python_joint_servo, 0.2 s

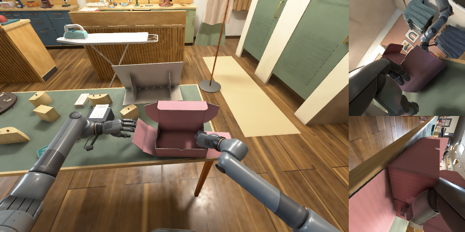R joints 5 42 -39 112 24 -26 -58, 567 -122 32, 83 -5 -55, 2 100 -6, 0, tips 17 37 123, 24 51 125, 6 50 123, -14 43 56. L joints 13 40 -3 78 120 -78 -97, 549 243 60, 28 -64 -72, -4 74 -67, 52, tips 17 -13 124, 27 -81 125, 6 -81 124, -16 -81 121. Torso joints 670. Base. Head 3 46. Camera 129 5 626, 70 3 -72, 5 -100 0
right.servo_j([0.093, 0.738, -0.687, 1.960, 0.420, -0.457, -1.016])
right.gripper.move(0.000)
right.move_thumb(0.017, 0.037, 0.123)
right.move_index(0.024, 0.051, 0.125)
right.move_middle(0.006, 0.050, 0.123)
right.move_ring(-0.014, 0.043, 0.056)
left.servo_j([0.235, 0.707, -0.052, 1.356, 2.098, -1.355, -1.690])
left.gripper.move(0.052)
left.move_thumb(0.017, -0.013, 0.124)
left.move_index(0.027, -0.081, 0.125)
left.move_middle(0.006, -0.081, 0.124)
left.move_ring(-0.016, -0.081, 0.121)
torso.move(0.670)
base.move(0.000, 0.000, 0.000)
head.move(0.050, 0.798)

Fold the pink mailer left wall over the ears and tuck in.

right.servo_j([0.098, 0.735, -0.693, 1.938, 0.429, -0.449, -1.020])
right.move_thumb(0.025, 0.065, 0.110)
right.move_index(0.023, 0.035, 0.118)
right.move_middle(0.006, 0.042, 0.119)
right.move_ring(-0.013, 0.043, 0.056)
left.servo_j([0.221, 0.706, -0.069, 1.472, 2.073, -1.283, -1.604])
left.move_thumb(0.017, -0.012, 0.124)
left.move_index(0.027, -0.080, 0.125)
left.move_middle(0.006, -0.082, 0.124)
